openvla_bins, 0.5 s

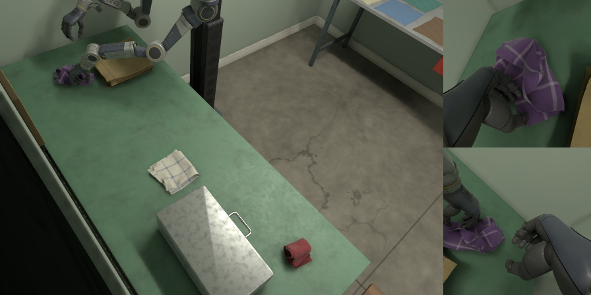R -758 -576 1656, -23 69 68, -61 44 -66, 30, tips 15 24 125, 21 69 125, 4 69 126, -13 70 122, -28 72 109. L -734 -353 1692, -7 59 81, 99 12 0, 28, tips 15 -25 124, 21 -67 125, 5 -68 125, -13 -70 122, -27 -72 109. Base. Camera 2041, 10 -59 -80

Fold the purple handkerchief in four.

128 128 128 128 128 128 79 128 128 128 128 128 128 128 128 128 128 128 128 128 128 128 128 128 128 128 128 128 38 128 117 125 128 134 126 127 132 126 128 133 128 128 133 128 128 128 128
